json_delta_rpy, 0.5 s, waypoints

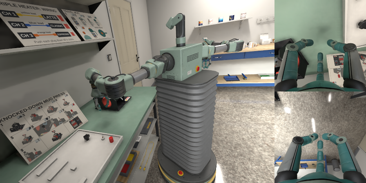R 104 -586 979, 0 0 -100, 100 -6 0, 14, tips 0 -15 147, 13 8 146, -13 7 146. L 285 580 968, 1 1 -100, -69 73 0, 44, tips 0 30 146, 26 -15 146, -26 -15 147. Base. Camera -535 843 1372, 75 -54 -38, -63 -76 -15

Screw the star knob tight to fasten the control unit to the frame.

{"right": {"position": {"x": -0.5, "y": 0.4, "z": 0.4}, "thumb": {"thumb_x": 0.0, "thumb_y": 0.1, "thumb_z": 0.0}, "index": {"index_x": 0.3, "index_y": 0.6, "index_z": 0.3}, "middle": {"middle_x": -0.3, "middle_y": 0.6, "middle_z": 0.3}}, "left": {"position": {"x": -90.9, "y": 164.9, "z": -45.3}, "rotation": {"roll": -0.3, "pitch": 0.2, "yaw": 7.0}, "thumb": {"thumb_x": 0.0, "thumb_y": 0.2, "thumb_z": 0.1}, "index": {"index_x": 0.3, "index_y": -0.2, "index_z": 0.1}, "middle": {"middle_x": -0.5, "middle_y": 0.1, "middle_z": 0.1}}, "base": {"forward": 0.1, "left": -0.1, "turn_left": 0.0}}
